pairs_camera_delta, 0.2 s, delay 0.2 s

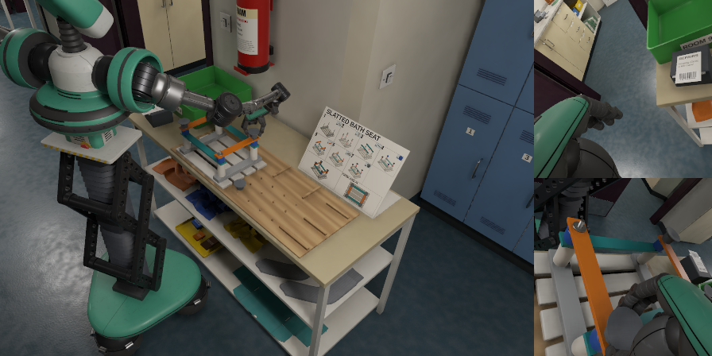R -55 -190 1838, -2 76 65, -100 -6 3, 29, tips 15 24 124, 23 69 125, 6 68 124, -10 40 62, -21 39 57. L -835 -432 1862, -2 77 64, -34 60 -72, 96, tips 15 12 123, 21 -106 124, 4 -106 125, -13 -107 122, -28 -104 102. Base. Camera 1220, 2 -76 -65

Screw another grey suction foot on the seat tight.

R: position x=-2 y=-1 z=+1 rotation rx=-0.7 ry=+30.1 rz=+24.7 grip=-16 thumb thumb_x=+2 thumb_y=+18 thumb_z=-5 index index_x=-1 index_y=-9 index_z=-2 middle middle_x=+0 middle_y=-6 middle_z=-2 ring ring_x=+0 ring_y=+0 ring_z=-4 little little_x=+0 little_y=+0 little_z=-3 | L: position x=-1 y=+0 z=+0 rotation rx=+0.0 ry=+0.0 rz=-0.1 | base forward=+0 left=+0 turn_left=+0.0
